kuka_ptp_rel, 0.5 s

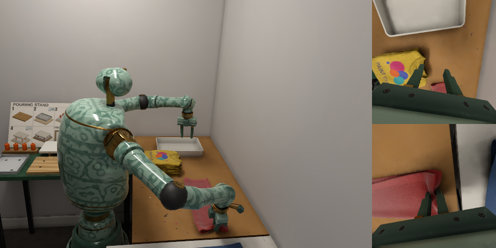R joints 65 73 -78 96 -110 73 13, 449 -402 16, 7 23 -97, -26 -94 -24, 14. L joints 96 33 -80 82 124 -117 -40, 574 194 198, 4 -2 -100, 80 -60 5, 48. Torso joints 300. Base. Camera -174 -1295 878, 42 84 -34, 91 -42 7

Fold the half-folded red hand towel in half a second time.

R: PTP_REL {A1 -1.39, A2 0.64, A3 1.10, A4 -0.47, A5 4.52, A6 -2.44, A7 -2.05}
R: GRIP(4.6)
L: PTP_REL {A1 0.00, A2 0.05, A3 0.00, A4 0.07, A5 0.01, A6 0.01, A7 0.02}
